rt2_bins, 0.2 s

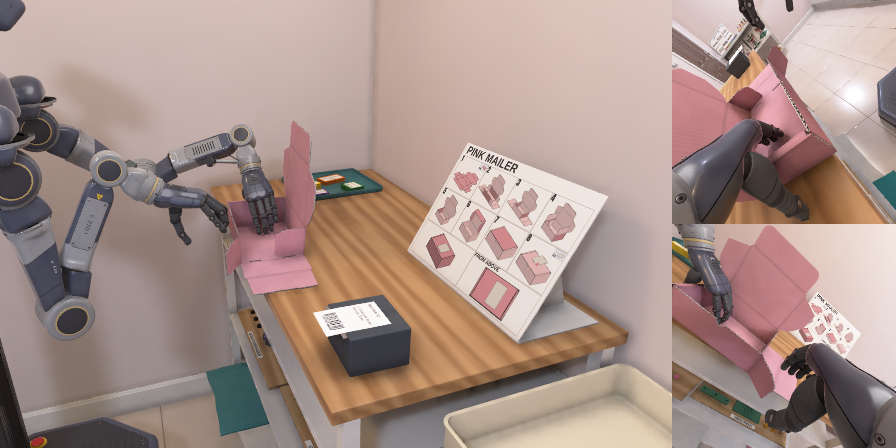R 417 -131 963, 29 -1 -96, 96 0 29, 63, tips 15 8 125, 21 86 125, 4 86 125, -12 86 122, -27 86 110. L 589 118 867, 10 1 -99, 5 100 2, 96, tips 15 12 123, 21 -106 124, 4 -107 125, -12 -107 121, -28 -104 102. Base. Camera 300 -1234 1419, 33 86 -38, 93 -36 0

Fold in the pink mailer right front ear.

0 115 129 103 129 116 121 88 128 128 128 128 128 128 128 128 128 128 128 128 128 128 128 128 128 128 128 128 128 0 128 128 128 128 128 128 128 128 128 128 128 128 128 128 128 128 128 128
